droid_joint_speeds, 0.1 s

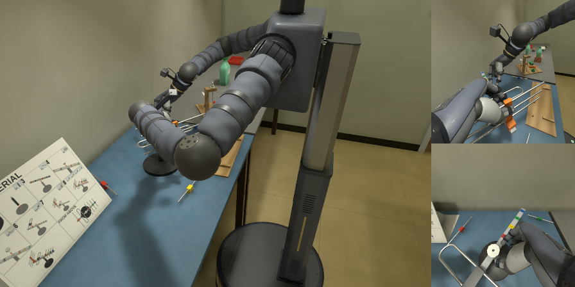R joints 66 22 -90 107 34 -72 123, 499 60 205, -3 53 -84, 92 -31 -23, 16, tips 15 25 124, 15 68 126, 6 44 74, -10 40 66, -21 39 60. L joints 30 71 -47 118 111 -46 -15, 387 171 256, -32 -46 -83, -69 71 -13, 3, tips 27 -35 125, 24 -56 125, 6 -51 125, -10 -43 56, -22 -42 51. Torso joints 830. Camera -51 993 792, 27 -79 -55, -95 -32 0

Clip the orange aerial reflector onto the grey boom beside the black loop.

[0.00, 0.00, 0.00, 0.00, 0.00, 0.00, 0.00, 0.84, 0.000, 0.000, 0.000, 0.000, 0.000, 0.000, 0.000, 0.000, 0.000, 0.000, 0.000, 0.000, 0.000, 0.000, 0.000, 0.00, 0.00, 0.00, 0.00, 0.00, 0.00, 0.00, 0.93, -0.001, 0.013, 0.002, 0.001, -0.017, 0.002, 0.000, -0.017, 0.002, 0.000, 0.000, 0.000, 0.000, 0.000, 0.000, 0.000]
